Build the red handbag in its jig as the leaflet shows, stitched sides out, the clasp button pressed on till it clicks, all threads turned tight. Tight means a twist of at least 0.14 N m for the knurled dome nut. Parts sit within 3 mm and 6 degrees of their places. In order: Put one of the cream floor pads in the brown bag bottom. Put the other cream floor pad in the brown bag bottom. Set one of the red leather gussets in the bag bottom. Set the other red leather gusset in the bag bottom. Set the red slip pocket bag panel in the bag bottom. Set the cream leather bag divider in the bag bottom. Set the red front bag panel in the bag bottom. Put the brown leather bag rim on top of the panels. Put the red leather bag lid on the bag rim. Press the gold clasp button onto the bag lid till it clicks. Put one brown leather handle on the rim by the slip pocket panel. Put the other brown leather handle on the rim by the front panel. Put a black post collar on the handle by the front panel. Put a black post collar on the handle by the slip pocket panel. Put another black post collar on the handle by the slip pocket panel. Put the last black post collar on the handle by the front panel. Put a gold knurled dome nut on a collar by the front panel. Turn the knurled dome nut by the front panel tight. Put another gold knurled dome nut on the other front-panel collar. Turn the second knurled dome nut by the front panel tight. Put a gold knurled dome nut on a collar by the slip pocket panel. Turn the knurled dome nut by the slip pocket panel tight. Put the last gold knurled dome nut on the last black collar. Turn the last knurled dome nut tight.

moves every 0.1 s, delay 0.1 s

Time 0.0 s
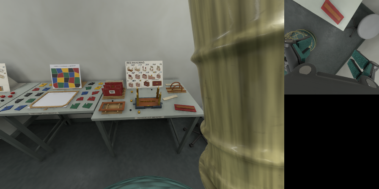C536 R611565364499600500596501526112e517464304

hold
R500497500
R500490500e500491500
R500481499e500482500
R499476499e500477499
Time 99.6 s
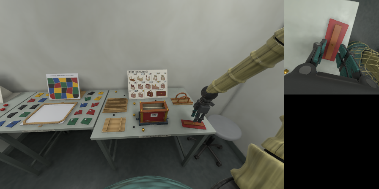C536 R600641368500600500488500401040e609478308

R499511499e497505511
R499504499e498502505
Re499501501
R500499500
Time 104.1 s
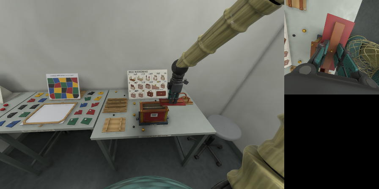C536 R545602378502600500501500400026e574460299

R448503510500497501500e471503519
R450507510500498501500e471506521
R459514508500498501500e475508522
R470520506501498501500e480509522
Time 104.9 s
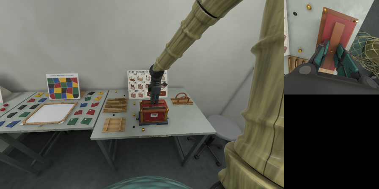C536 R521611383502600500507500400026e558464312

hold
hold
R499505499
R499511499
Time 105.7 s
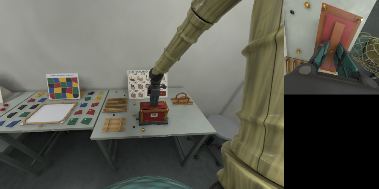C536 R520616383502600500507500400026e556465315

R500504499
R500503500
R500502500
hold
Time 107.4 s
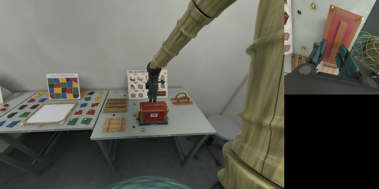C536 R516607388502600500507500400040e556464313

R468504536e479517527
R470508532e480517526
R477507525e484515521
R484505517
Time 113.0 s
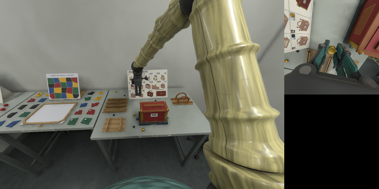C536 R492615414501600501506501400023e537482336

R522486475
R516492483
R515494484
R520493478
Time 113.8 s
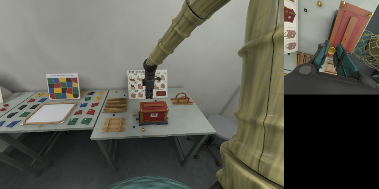C536 R513605391501600501506501400023e554466316

R520509477
R510511488
R503508497
hold
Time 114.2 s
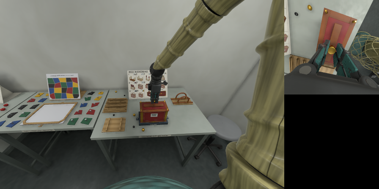C536 R521609383501600500506500400023e559463311

R500500500
hold
hold
hold
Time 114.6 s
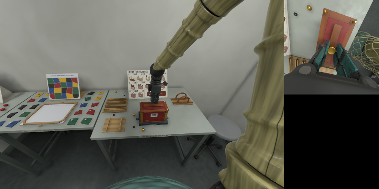C536 R521609383501600500506500400023e559463311

hold
R499500499
hold
R499501500
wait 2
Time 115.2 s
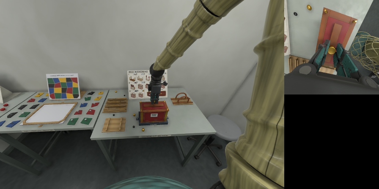C536 R521609383501600500506500400023e559463311

R499503499
R499507499
R499508500
R500508500
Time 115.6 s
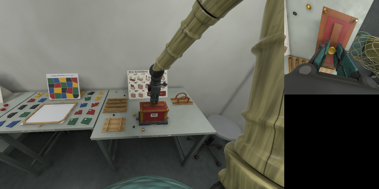C536 R520612383501600500506500400023e558464313

R500507499
R500505499
R500505500
R500506500
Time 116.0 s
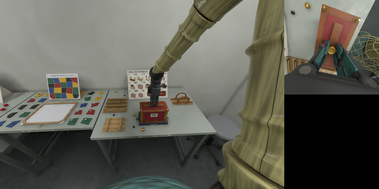C536 R520614383501600500506500400023e557465314

hold
hold
R500502500
R500500500
R500498500
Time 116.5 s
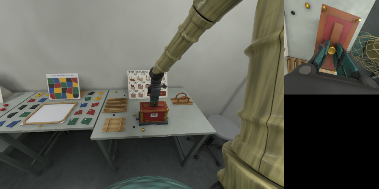C536 R521614383501600500506500400022e557465314

R500496500
R499496500
hold
hold
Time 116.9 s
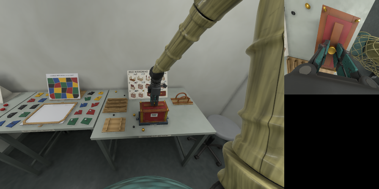C536 R521613383501600500506500400022e557465314

hold
R500502500e504502503
R500504500
R500503500
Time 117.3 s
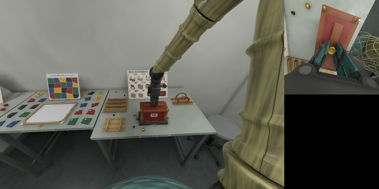C536 R520614383501600500506500400022e557465315

hold
hold
hold
R500501500500500500512
hold
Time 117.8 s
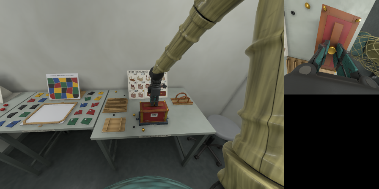C536 R520614383501600500506500400022e557465315

hold
hold
R500498499
R500492499
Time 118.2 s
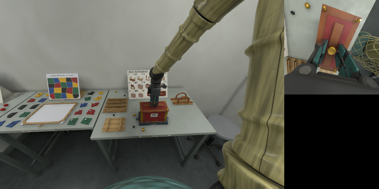C536 R521615383501600500506500400035e557465315

R500486500
R502481502
R507480506
R519485516
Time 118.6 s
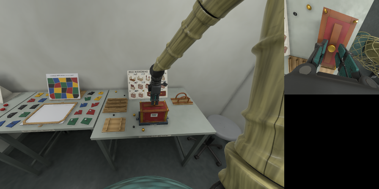C536 R521608384501600500506500400035e560463310

R531492526e526507507
R539501531e529512515
R542508534e526515519
R543511534e523517520
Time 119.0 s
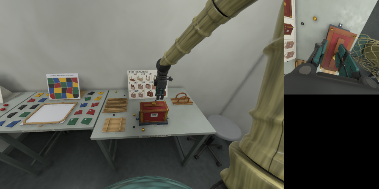C536 R533605393501600500506500400035e569466313

R542511534e522518520
R542511534e521518519
R542511534e521519519
R542511534e521521519
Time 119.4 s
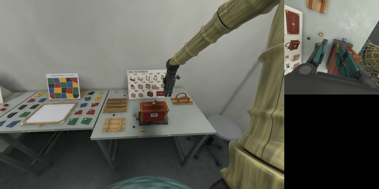C536 R551610408500600500506499400035e580474322

R542510534e521522518
R542511533e520523518
R542511534e519524518
R542511534e518525519
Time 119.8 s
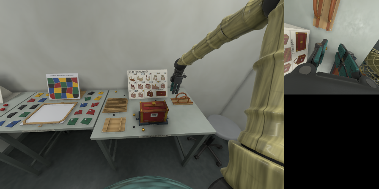C536 R572615425500600499506499400035e592486332

R542511534e518526519
R541511534e517528518
R540512533e515529518
R535514529501500499500e512528518
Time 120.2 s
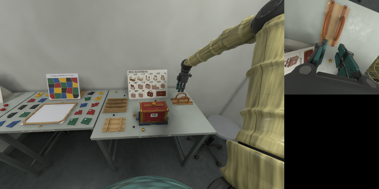C536 R591620440500600499506499400035e600499341

R528516523e509525516
R517515514e505518511
R506511505
hold
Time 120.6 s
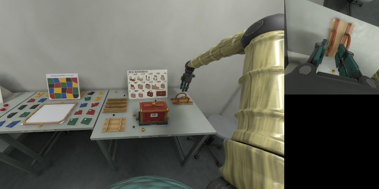C536 R601627448501600499506499400035e602507345

R498500499
R499499500
hold
R499501500500500500496
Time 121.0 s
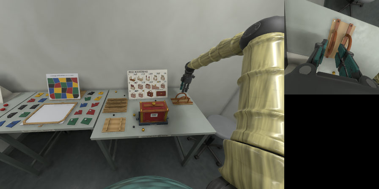C536 R601628448501600500506500400035e603507346

R497506498
R496512496
R497519497
R499522499
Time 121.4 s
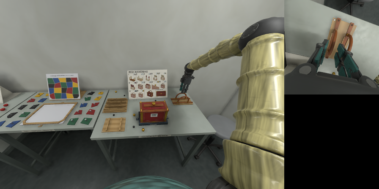C536 R600631448501600500506500400031e602508347

R499517499
R499509499
R499503499
hold
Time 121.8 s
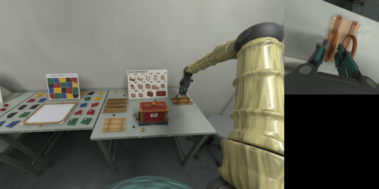C536 R600638447501600500506500400031e601511349

hold
R500500500500500500470
hold
hold
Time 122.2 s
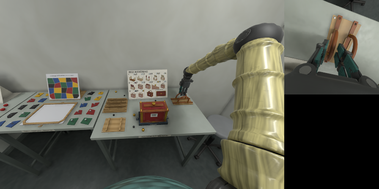C536 R600639447501600500506500400023e601512349

hold
R499497499
R499489499e502496496
R499479499e502491493
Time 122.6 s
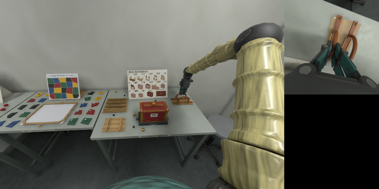C536 R600638447501600500506500400011e601511349

R497467498e500483488
R492457495e497477485
R482456489e493472482
R472461483e488470481
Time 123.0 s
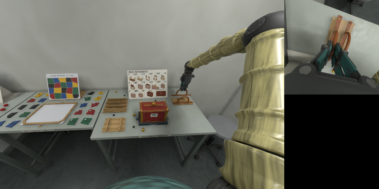C536 R598623446501600500506500400011e602504344

R463471479e484471482
R458480476e482473484
R456484474e481474485
R456485473e481476485
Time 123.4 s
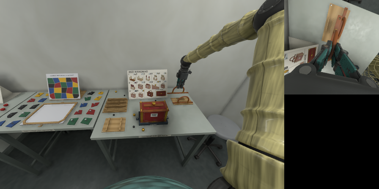C536 R580611435501600500506500400011e593489334

R456485473e480478485
R456485474e480479485
R456486474e479480485
R456486474e479480484
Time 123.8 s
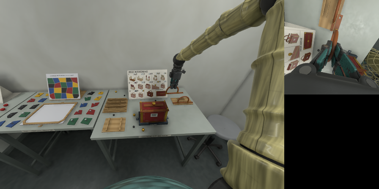C536 R563606425502600500506500400011e586481329

R456486473e479482484
R456485474e478482484
R456486474e478483484
R456485474e478484483
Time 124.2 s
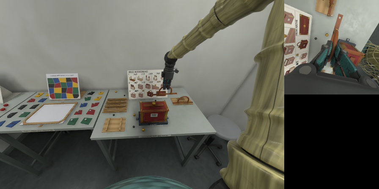C536 R542599412502600500506500400011e573471320

R457486473e478486483
R457487474e479487484
R462494477e480490489
R469500482e483494493
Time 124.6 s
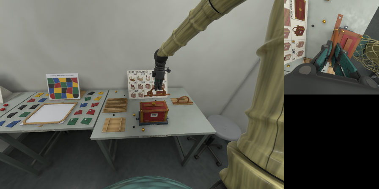C536 R526595402502600500506500400011e566466315

R481505489e490499499
R492507495e496501502
Re500501503
hold
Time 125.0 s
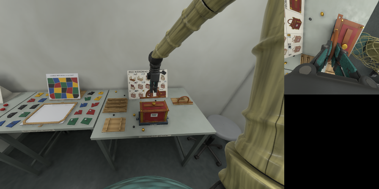C536 R519597398501600500506500400011e560465313

hold
hold
R500503500
R500505500
R500504500
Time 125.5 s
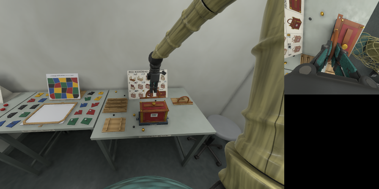C536 R519597398501600500506500400011e560465314

hold
hold
hold
hold
R499500495500499501500
